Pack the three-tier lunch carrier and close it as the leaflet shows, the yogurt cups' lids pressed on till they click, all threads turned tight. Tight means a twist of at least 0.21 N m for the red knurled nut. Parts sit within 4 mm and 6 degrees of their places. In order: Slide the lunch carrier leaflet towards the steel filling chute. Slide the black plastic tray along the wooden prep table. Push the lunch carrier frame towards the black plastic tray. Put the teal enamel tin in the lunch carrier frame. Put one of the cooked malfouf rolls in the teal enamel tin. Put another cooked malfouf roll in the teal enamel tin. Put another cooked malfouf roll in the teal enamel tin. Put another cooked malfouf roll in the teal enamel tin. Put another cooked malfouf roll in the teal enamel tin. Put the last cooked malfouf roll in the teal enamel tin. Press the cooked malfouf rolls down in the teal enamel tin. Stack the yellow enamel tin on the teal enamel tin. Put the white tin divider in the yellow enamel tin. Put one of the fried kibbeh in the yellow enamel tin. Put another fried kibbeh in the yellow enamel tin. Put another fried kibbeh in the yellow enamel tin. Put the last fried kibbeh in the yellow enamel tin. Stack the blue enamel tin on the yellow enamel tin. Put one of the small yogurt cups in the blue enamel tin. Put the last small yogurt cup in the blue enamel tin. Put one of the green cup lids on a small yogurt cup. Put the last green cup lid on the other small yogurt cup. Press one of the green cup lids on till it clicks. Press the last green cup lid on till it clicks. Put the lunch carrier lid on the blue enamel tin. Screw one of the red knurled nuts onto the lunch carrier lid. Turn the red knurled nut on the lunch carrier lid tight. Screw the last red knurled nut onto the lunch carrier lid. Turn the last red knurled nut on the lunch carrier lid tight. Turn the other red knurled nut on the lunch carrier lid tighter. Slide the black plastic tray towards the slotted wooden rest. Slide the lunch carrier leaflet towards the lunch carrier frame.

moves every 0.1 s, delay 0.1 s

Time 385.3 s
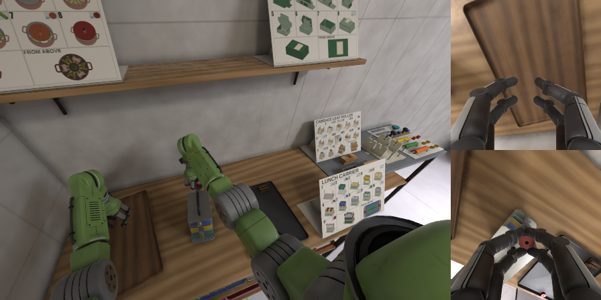C540 R469664378500600500561500580000t519492646i518505646m482509645r482494646e510601312 L389672339500600500401500484027t518521647i518479647m482478647r482522647e426620271

hold
hold
hold
R502497498i500497499
R502492498
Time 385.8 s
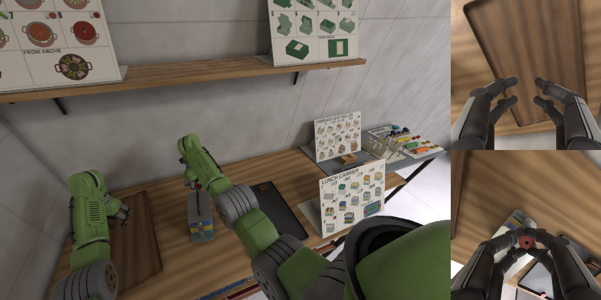C540 R469664378500600500561500580000t519492646i518505646m482509645r482494646e510601312 L389672339500600500401500484027t518521647i518479647m482478647r482522647e426620271

R501484499
R502479499
R504479497
R506482495i500496498
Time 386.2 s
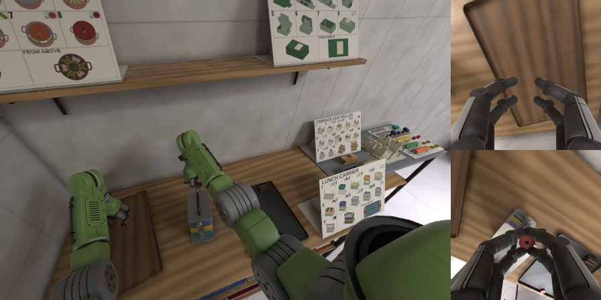C540 R469658377500600500561500580000t519492646i518505646m482509645r482494646e510598311 L389672338500600500401500484027t518521647i518479647m482478647r482522647e426620271

R508488494
R509495494
R506499495
hold
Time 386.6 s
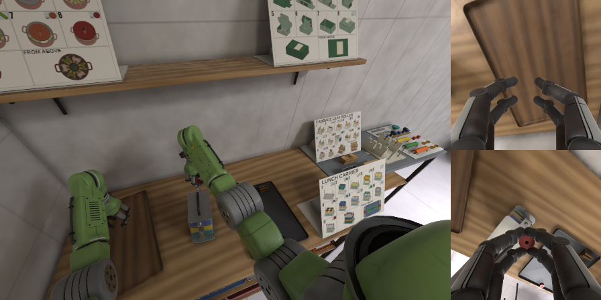C540 R471653376500600500561500580000t519492646i518505646m482509645r482494646e512598309 L389672339500600500401500484027t518521647i518479647m482478647r482522647e426620271

hold
hold
hold
R496500502
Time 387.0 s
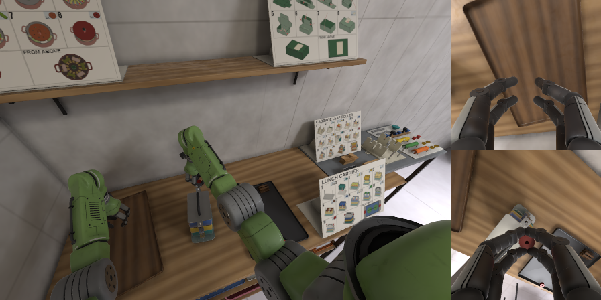C540 R472653375500600500561500580000t519492646i518505646m482509645r482494646e512598309 L389672339500600500401500484027t518521647i518479647m482478647r482522647e426620271

R492502505
R493508505
R496516503
R499519500
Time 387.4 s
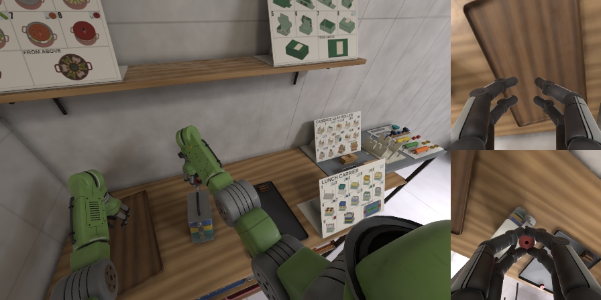C540 R469656377500600500561500580000t519492646i518505646m482509645r482494646e510598312 L389672339500600500401500484027t518521647i518479647m482478647r482522647e426620271

R501519498
R502514498
R502509499
R502504499
